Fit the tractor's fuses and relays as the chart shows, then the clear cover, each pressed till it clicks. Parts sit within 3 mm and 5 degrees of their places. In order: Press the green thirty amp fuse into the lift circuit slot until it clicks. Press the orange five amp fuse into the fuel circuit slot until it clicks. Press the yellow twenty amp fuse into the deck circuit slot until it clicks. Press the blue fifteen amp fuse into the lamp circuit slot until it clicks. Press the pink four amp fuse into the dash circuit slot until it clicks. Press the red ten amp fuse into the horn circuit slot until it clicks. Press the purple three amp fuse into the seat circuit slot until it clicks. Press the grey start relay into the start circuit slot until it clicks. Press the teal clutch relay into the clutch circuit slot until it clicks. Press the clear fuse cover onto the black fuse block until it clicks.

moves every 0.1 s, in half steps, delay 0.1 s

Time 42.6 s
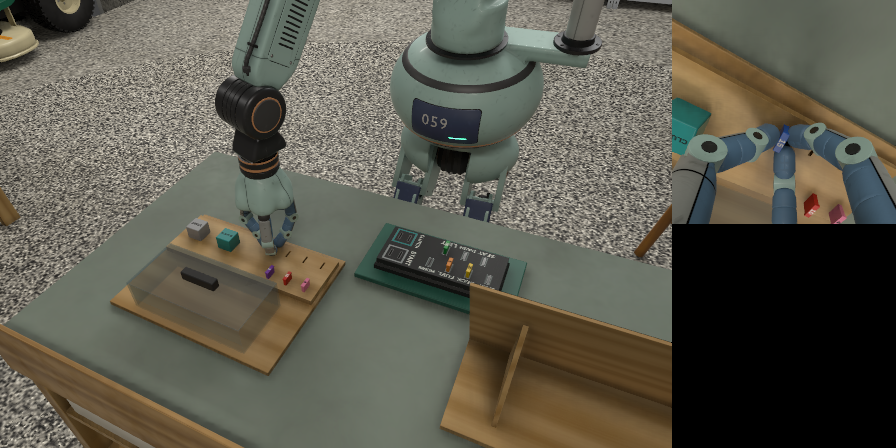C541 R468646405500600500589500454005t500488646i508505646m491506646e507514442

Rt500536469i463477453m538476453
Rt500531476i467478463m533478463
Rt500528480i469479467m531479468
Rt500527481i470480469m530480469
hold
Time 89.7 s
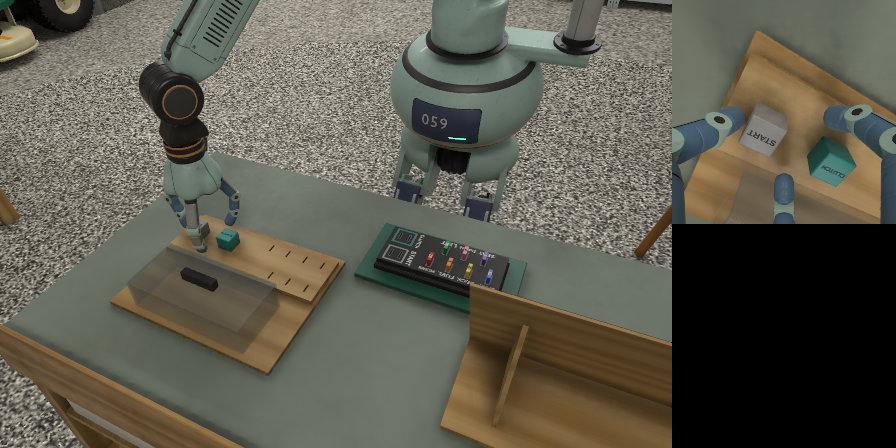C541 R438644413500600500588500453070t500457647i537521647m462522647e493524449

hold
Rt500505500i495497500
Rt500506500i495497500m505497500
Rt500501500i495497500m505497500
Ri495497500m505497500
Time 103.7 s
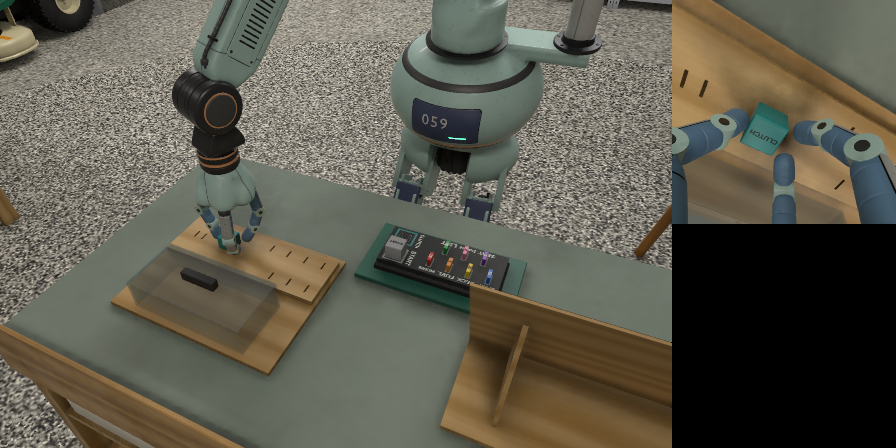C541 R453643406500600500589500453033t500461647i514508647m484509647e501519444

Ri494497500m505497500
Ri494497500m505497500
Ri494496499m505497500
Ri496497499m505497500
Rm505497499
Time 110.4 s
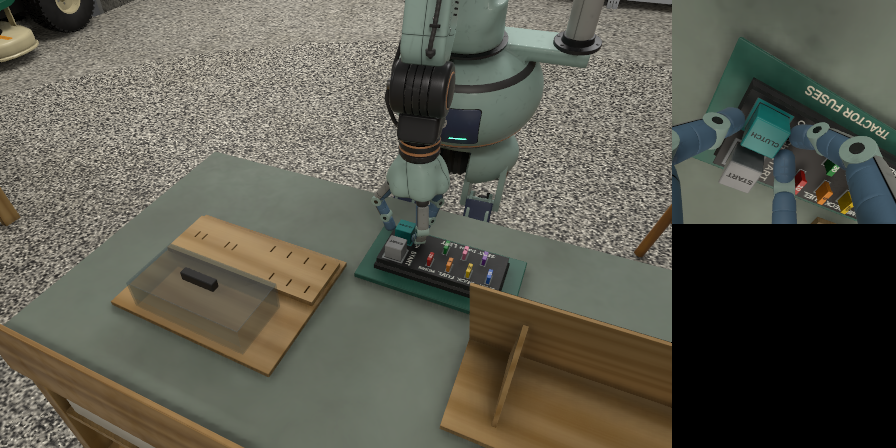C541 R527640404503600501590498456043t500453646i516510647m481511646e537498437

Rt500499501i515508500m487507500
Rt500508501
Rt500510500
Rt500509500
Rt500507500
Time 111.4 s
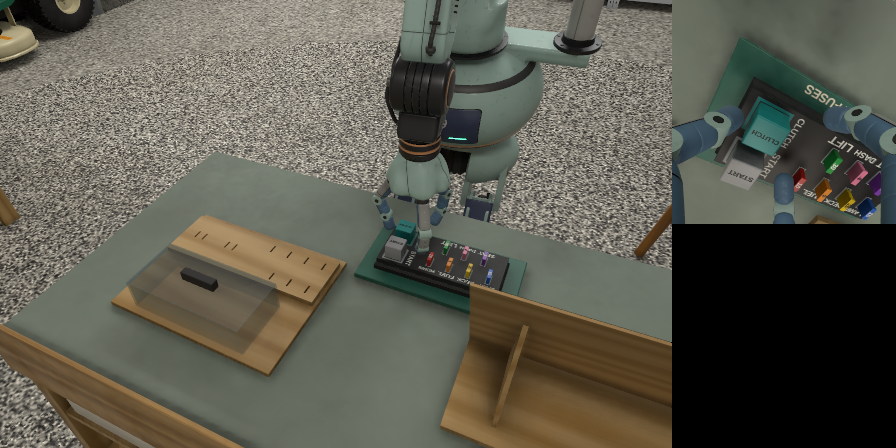C541 R527639404503600501590498456070t500457647i537521647m463521646e537497437

R500474500
R498472499500502500500
R494472498500506500500t500506500i495497500m505497500
R479470493500516500500t500512500i490494500m510494500
R460470486500526500500t500512500i490494500m510494500
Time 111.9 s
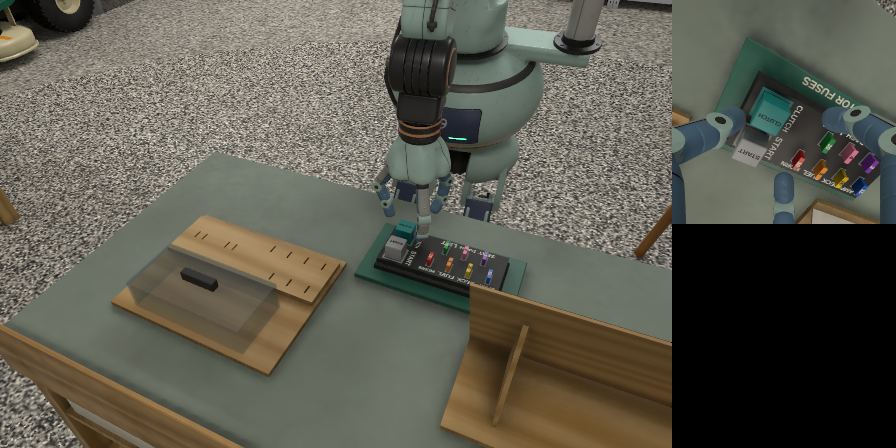C541 R525631403503600501587498451060t500462647i533519647m467519647e538492442

R439474479502534501500t500504499i495497499m505497499
R424478475502542501500t500503500i497498500m503498500
R411486469499548502500t500504499i496498499m503498499
R404492466499552502500t500502500i499499500m501499500
R402496465502552501500t500503499i496497499m504498499
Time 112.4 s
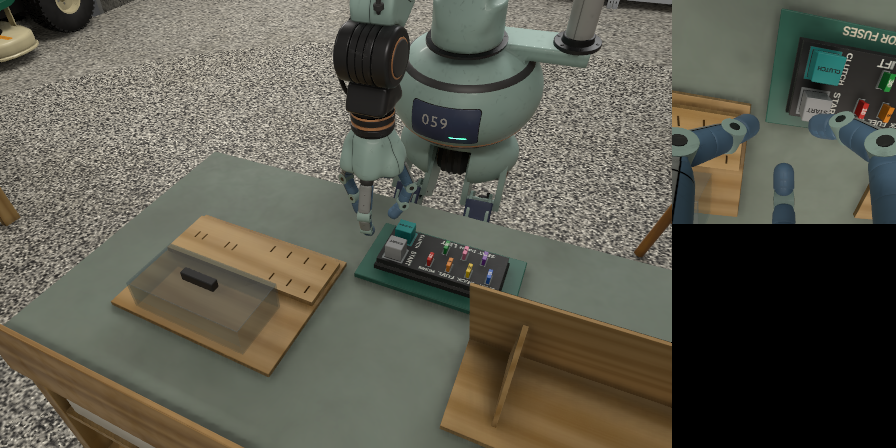C541 R507626396503600500565498424043t500471646i525515646m474515646e532493443

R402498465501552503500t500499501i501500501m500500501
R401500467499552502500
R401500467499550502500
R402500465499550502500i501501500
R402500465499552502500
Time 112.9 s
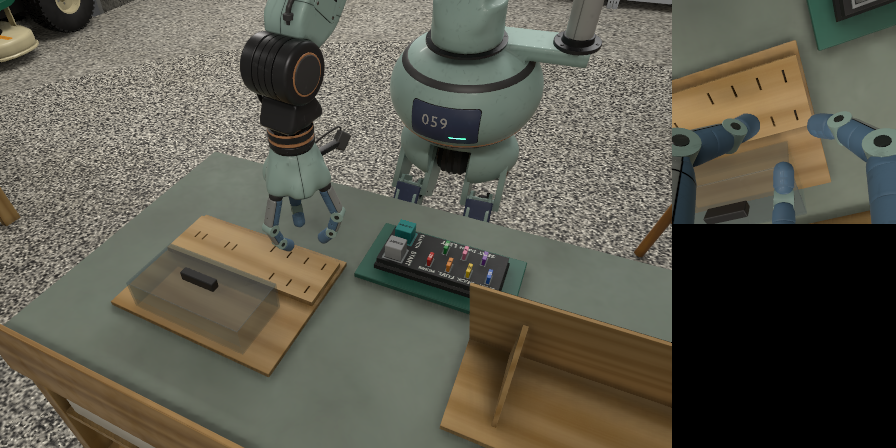C541 R480625387502600500522500402044t500470647i526515647m474515647e520504440

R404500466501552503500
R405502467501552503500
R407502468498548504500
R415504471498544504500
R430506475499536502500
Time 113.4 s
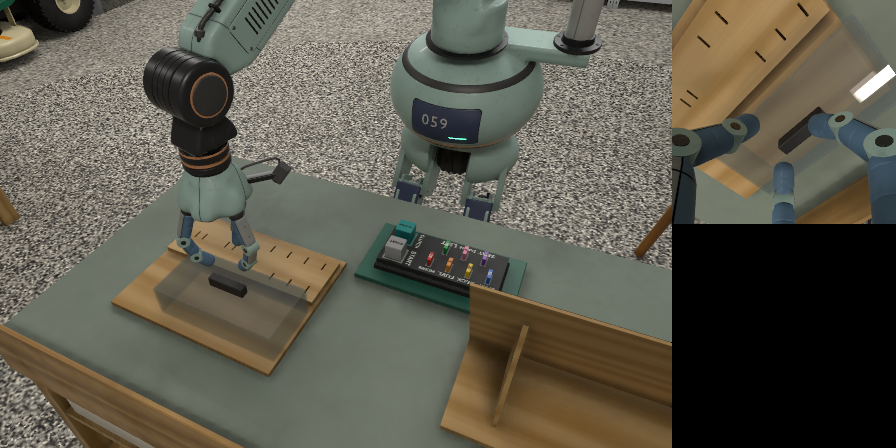C541 R455626377501600500474501403044t500470647i526515647m474515647e507522436

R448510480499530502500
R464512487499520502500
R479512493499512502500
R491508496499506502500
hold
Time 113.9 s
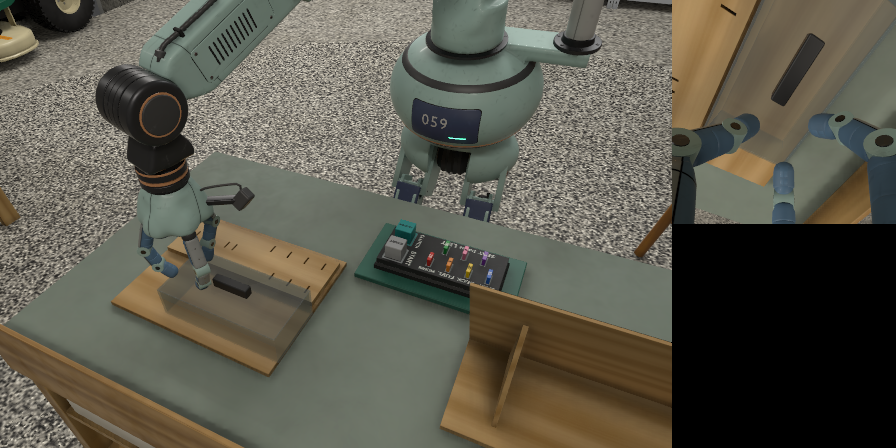C541 R444629374500600501454501411044t500470647i526515647m474515647e501540434

hold
hold
hold
R513500495
R526500489
R540498487498502499500
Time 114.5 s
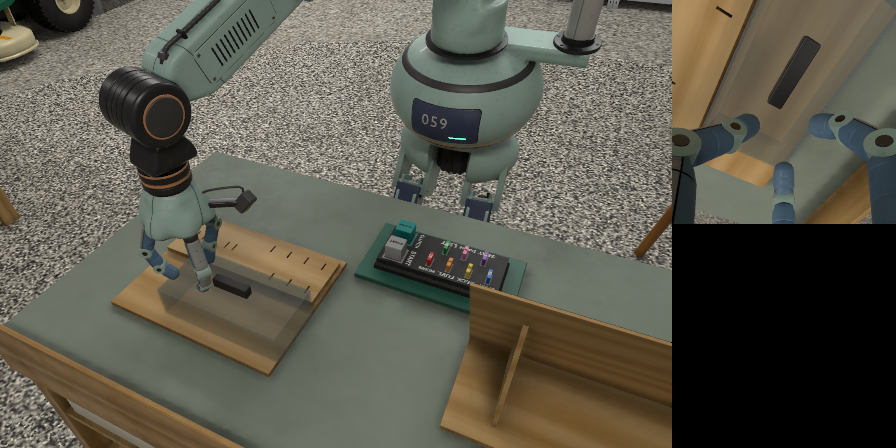C541 R446629373500600500454500411044t500470647i526515647m474515647e501539434

R547500485
R542500487
R530500491
R513500495
hold
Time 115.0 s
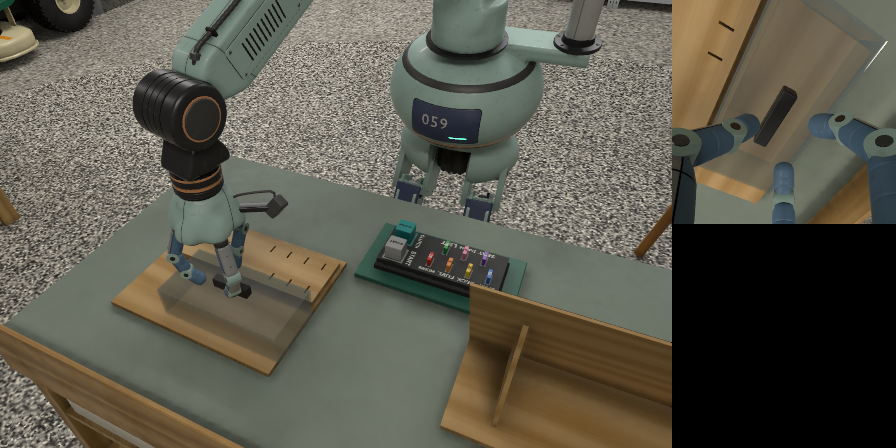C541 R455629370500600500453500412044t500470647i526515647m474515647e506532432

R500500500
hold
R500502500
R500514500
R500528500
R500530500
R500524500
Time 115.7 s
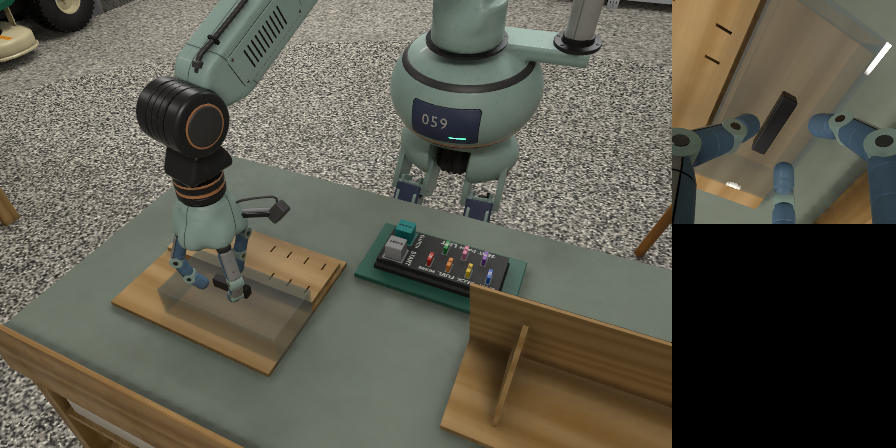C541 R456633370500600500453500412044t500470647i526515647m474515647e506535431

R500514500
hold
R500502500
Rt500506500i495497500m505497500
hold
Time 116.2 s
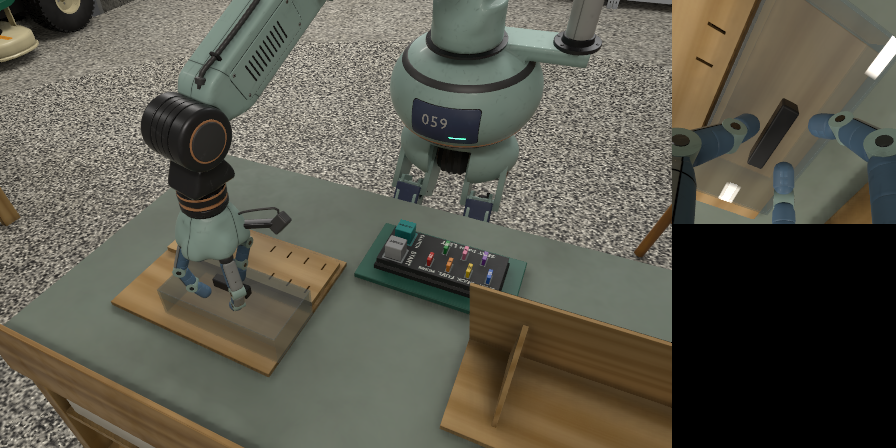C541 R456635370500600500453500411044t500470647i526515647m474515647e506536431

Rt500506500i495497500m505497500
Rt500506500i495497500m505497500
Rt500501499i495497500m505497500
Ri495497500m505497500
Ri495497500m505497500
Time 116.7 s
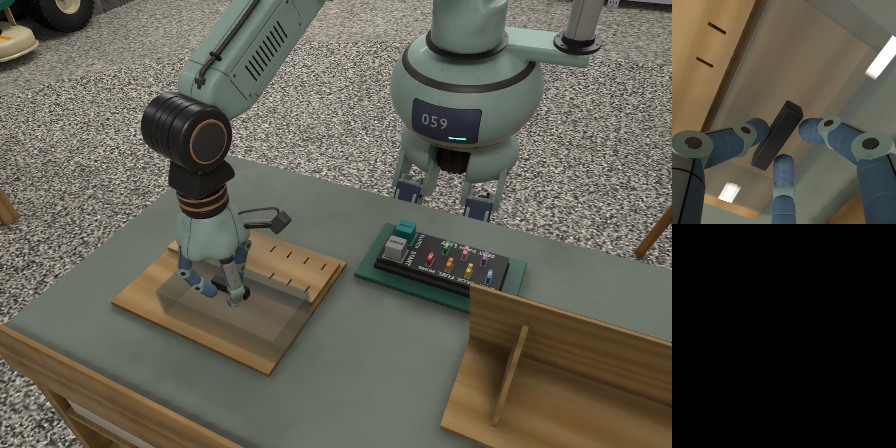C541 R456635370500600500453500411027t500477647i518511647m482510647e506536431

Ri495497500m505497500
Ri495497499m505497499
Ri495497499m505497499
Ri495497500m505497500
Rm504498500
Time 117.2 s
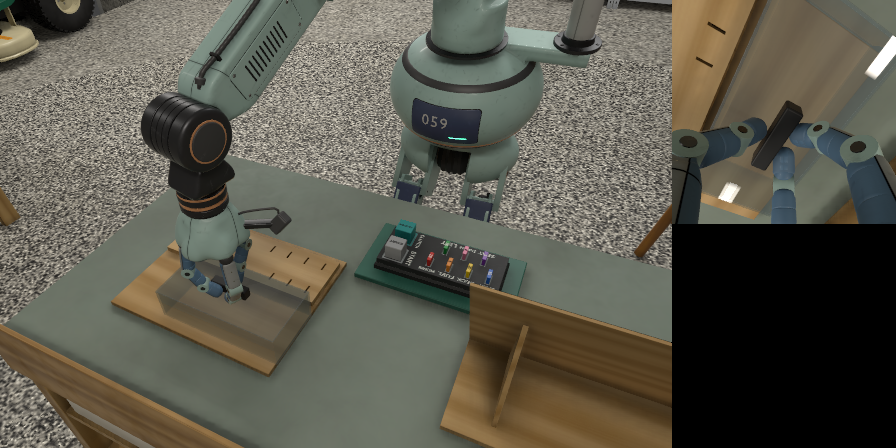C541 R456635370500600500453500411017t500476646i511507646m489506647e506536431

Ri496498500m499501500
Ri495497500
Ri495497500m498501500
Rt500503499i496497497m505497498
Rt500510497i489493492m514492493
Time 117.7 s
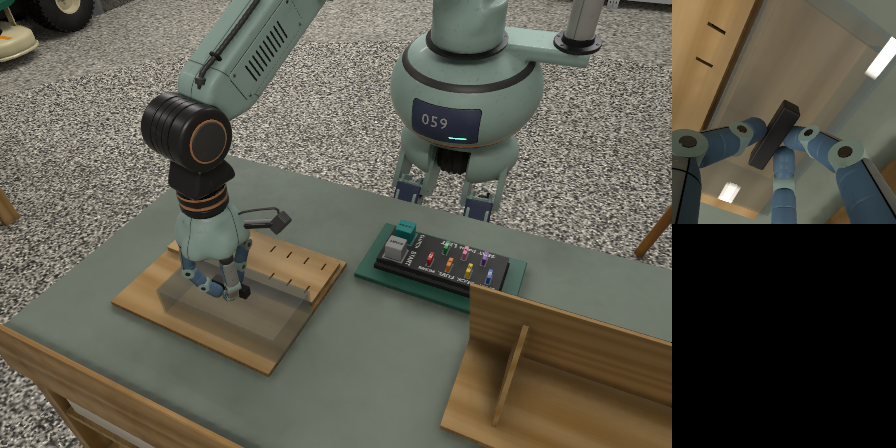C541 R456635370500600500453500411013t500476646i506504648m489506647e506536431

Rt500515493i483490486m520489487
Rt500515493i482489486m518489487
Rt500515493m518490487
Rm518490488
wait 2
R500490500
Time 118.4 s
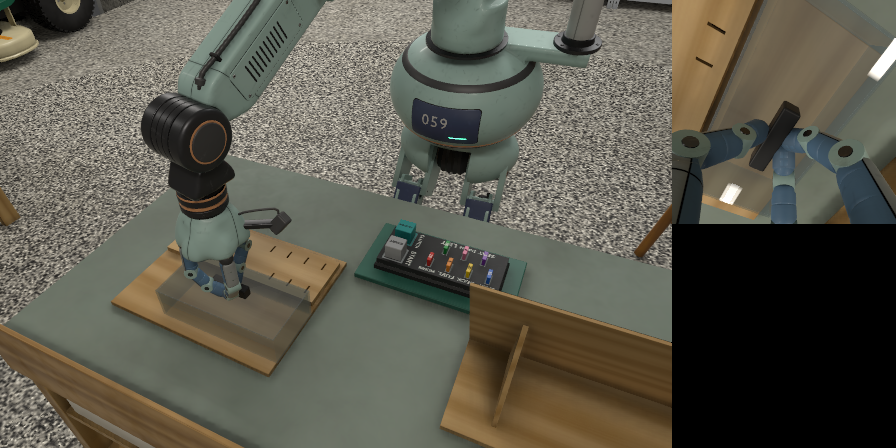C541 R456635370500600500453500412007t500478646i505503646m494503645e506536431

R500480500
R504470502
R509464504
R524460506
R542458509503500499500
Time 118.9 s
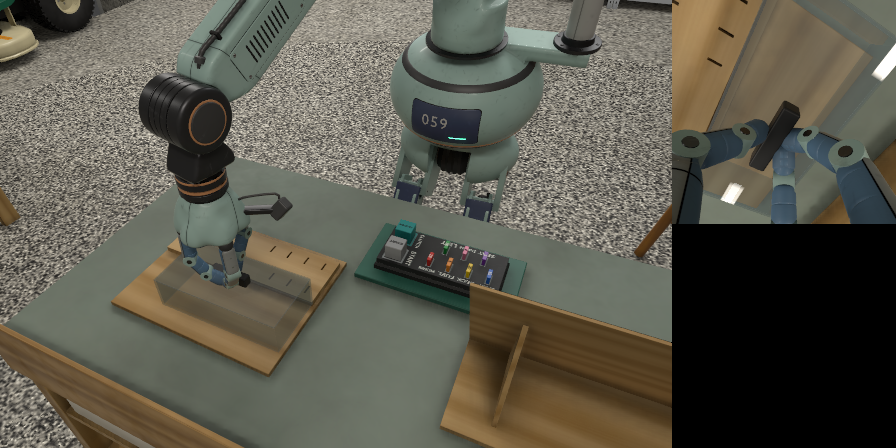C541 R457629370500600500453500412007t500478646i505503646m494503645e507532432

R559460514
R575464518
R591470521
R597476523501498498500
R601482523
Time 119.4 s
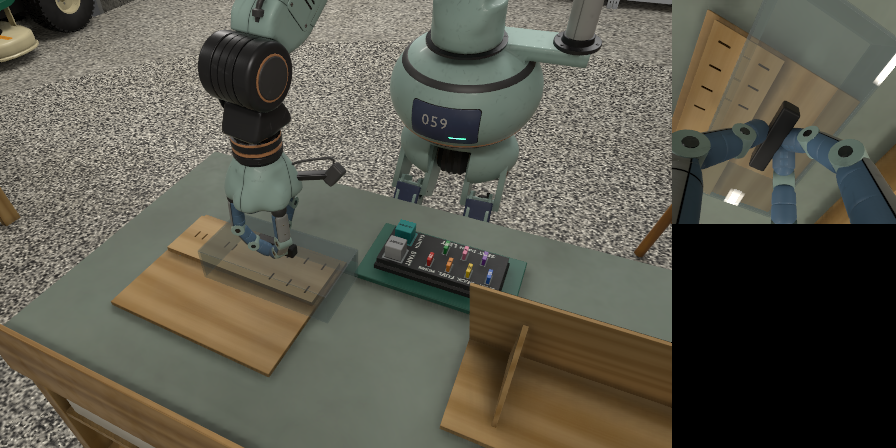C541 R476620375500600500454500411007t500478646i505503646m494503645e517512435

R603486524
R603492524
R603496524
R603498524502500496500
R603498524
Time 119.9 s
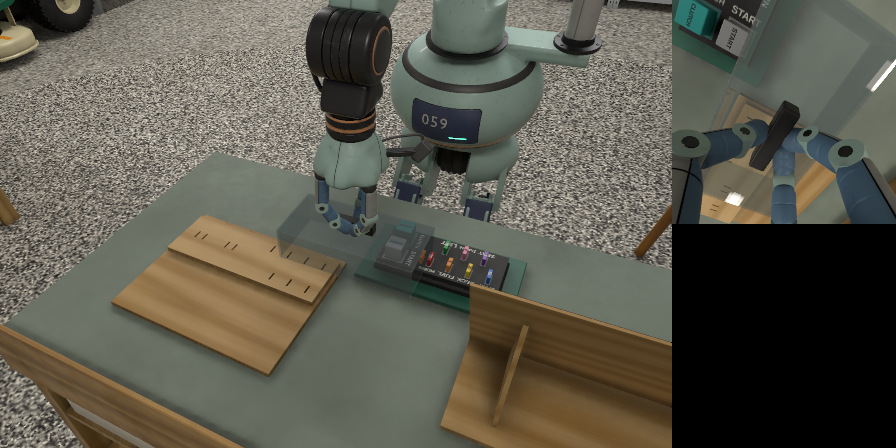C541 R504617382500600500454500411007t500478646i505503646m494503645e531497440

R603498524
R602500525
R597504523
R583510520501498498500
R557522513
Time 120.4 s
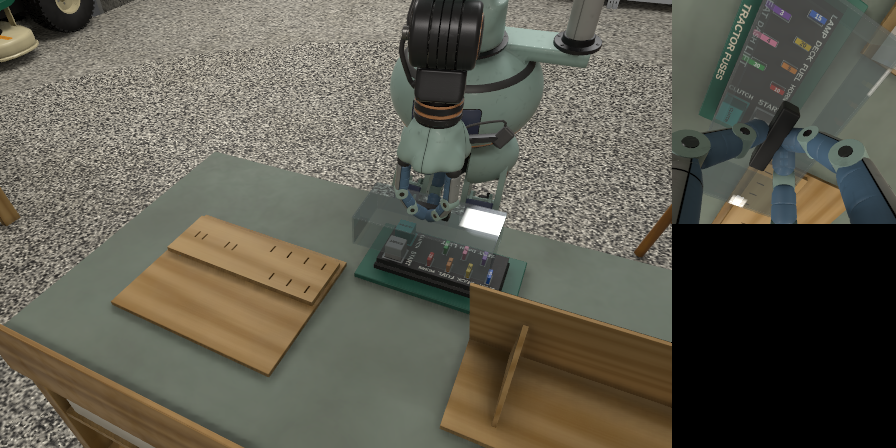C541 R531618388501600501454501411007t500478646i505503646m494503645e543489443

R532532507
R512532503
R504526502501500498500
R500514500
hold
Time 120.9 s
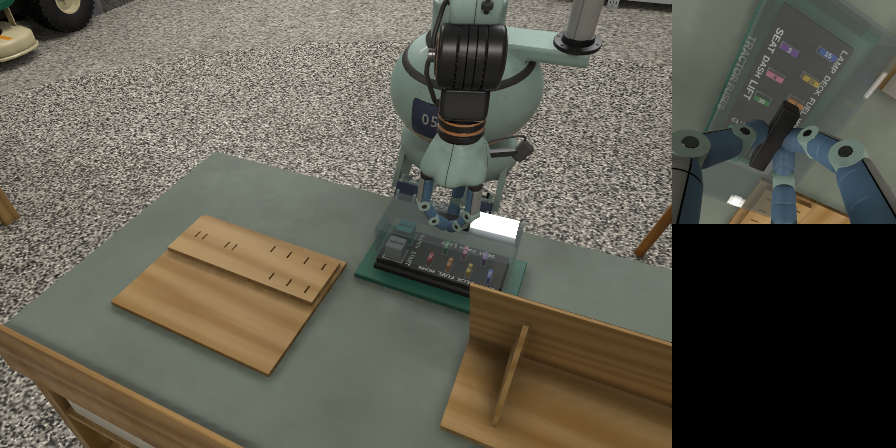C541 R537625390502600501455502411007t500478646i505503646m494503645e546491440

hold
hold
R497506501502502501500
R495512502
R495516502501502498500
R497516501
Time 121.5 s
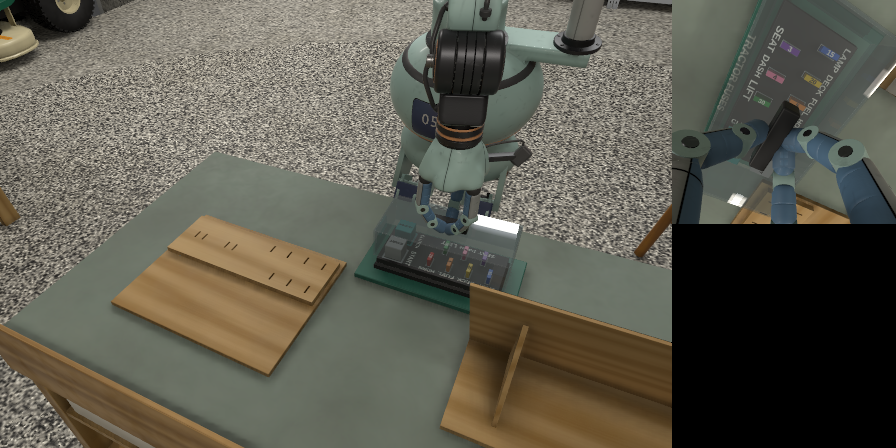C541 R536626390502600502454503411007t500478646i505503646m494503645e545493439

R500520500500500500500
R501522498
R501522498
R500520500
R501520503
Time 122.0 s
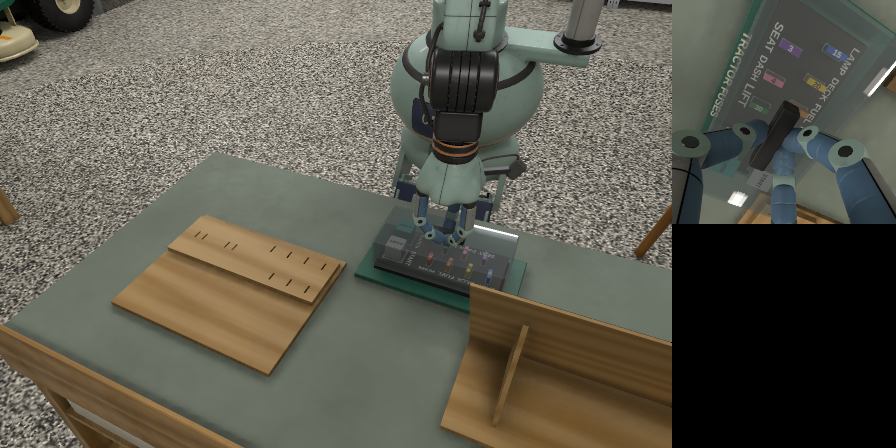C541 R536632390502600502454503411007t500478646i505503646m494503645e544496436

R500522504
R500522504
R502530505
R502530505
hold
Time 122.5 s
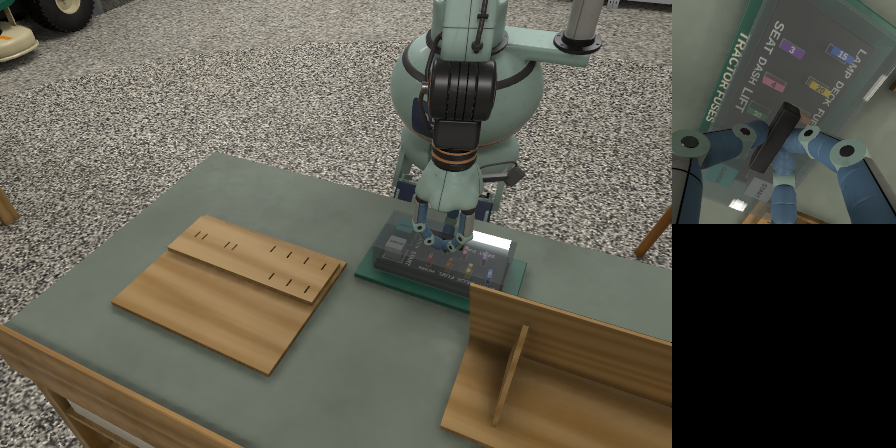C541 R536635391502600501454502411006t500479645i505503645m495503645e544498434

hold
R499514502
R499500497
R499496497
R501492498
hold
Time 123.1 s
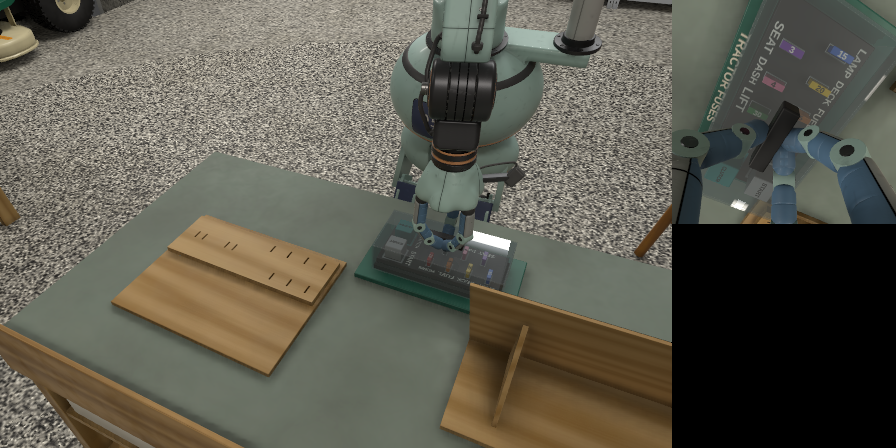C541 R536635390502600502454503411007t500478645i505503645m495503645e544498434

hold
R500498500
R500500500t500512495i486492490m513492491
R500500500t500504498i495497497m505497497
Rt500499500i501501500m499501500
Rt500497500i503502500m497502500
Rt500495500i504502500m496502500
Rt500486500i518510500m483510500
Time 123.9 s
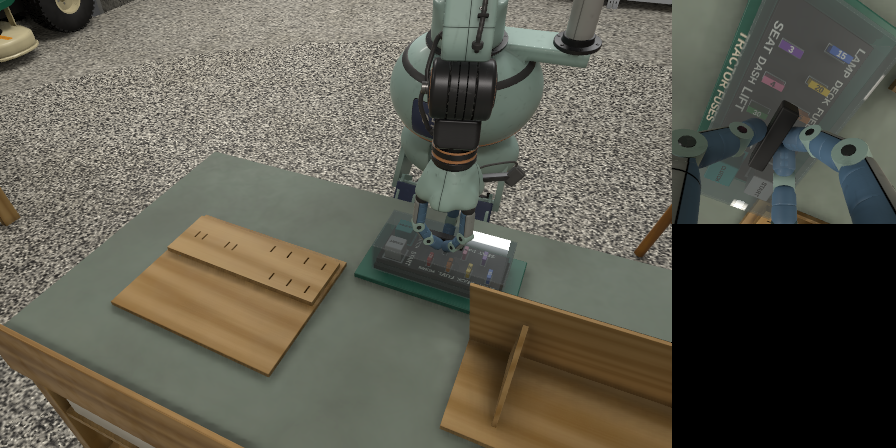C541 R536634390502600502454503411011t500476646i507504646m493504645e544498434

Rt500489501i518510501m483510501
Rt500497501
R500500500t500505501
R500494500t500506500i503502500m496502501
R500484500t500501500i503502500m495502501
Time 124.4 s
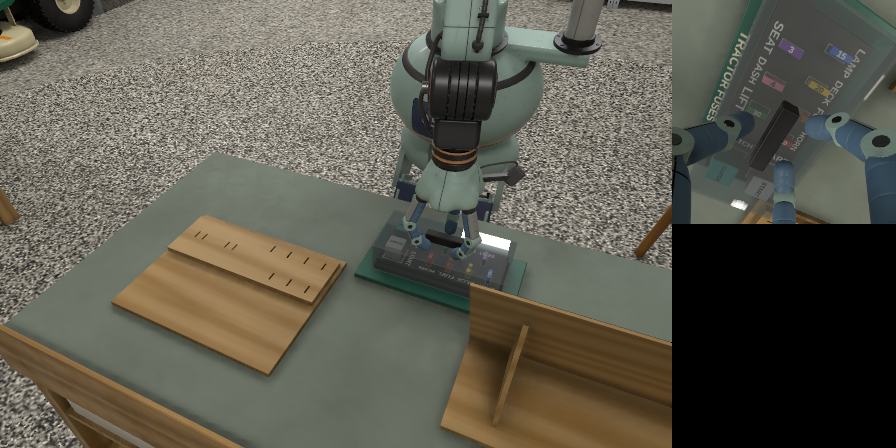C541 R536634390502600502454503411044t500467647i525514646m476514646e544498434

R500470500m497501500
R501458503t500496500i504503500m496502500
R504440512
R505428524t500495500i505503500m496503500
R509428536t500496500m496502500
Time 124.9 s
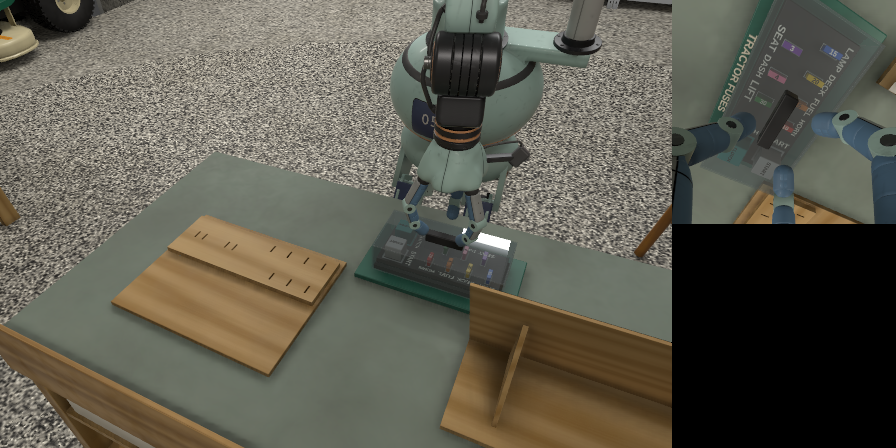C541 R536625391502600502454503411052t500466647i529517646m471517647e545491440

R511436546
R512448544
R509464536
R505482519
hold
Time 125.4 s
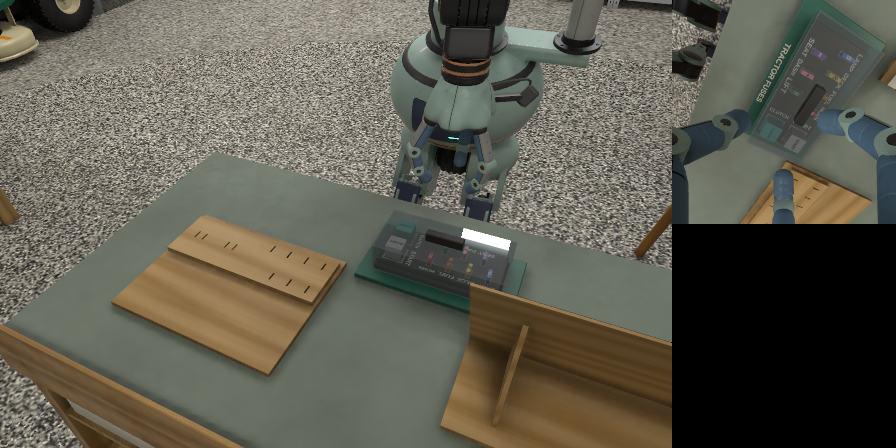C541 R539609402502600501454502411060t500462647i533519646m467519647e549480455

R500500500
hold
hold
hold
hold
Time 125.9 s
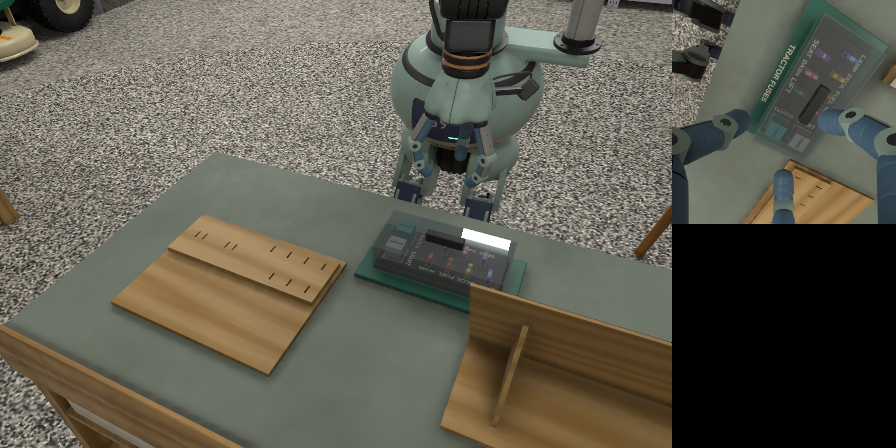C541 R539608403502600502454503411060t500462647i533519646m467519647e549479456

hold
hold
hold
hold
hold
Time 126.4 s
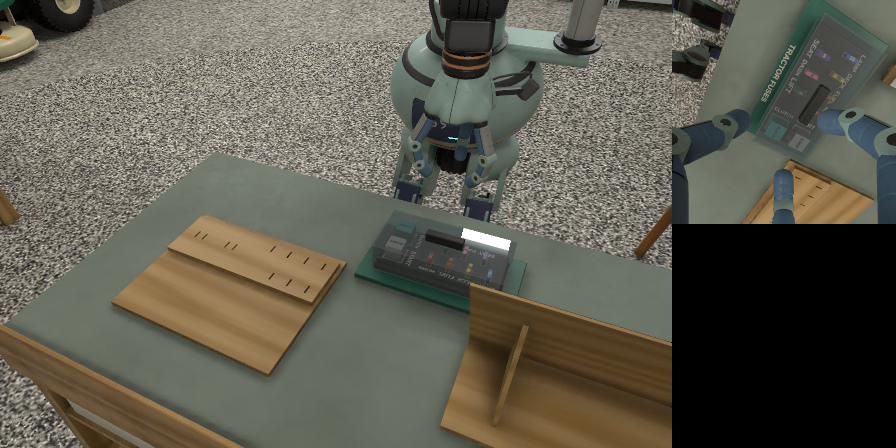C541 R539608403502600502454503411060t500462647i533519646m467519647e549479456

done
